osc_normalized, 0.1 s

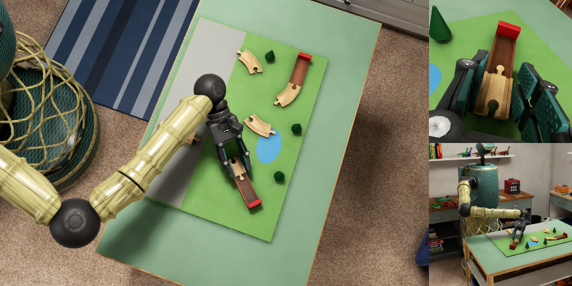R 881 -165 51, 50 -66 -56, -80 -60 1, 39. Camera 840 -532 1409, -2 29 -96, 98 21 4

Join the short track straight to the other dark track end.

[0.001, -0.001, -0.007, 0.000, 0.000, 0.000, 0.47]
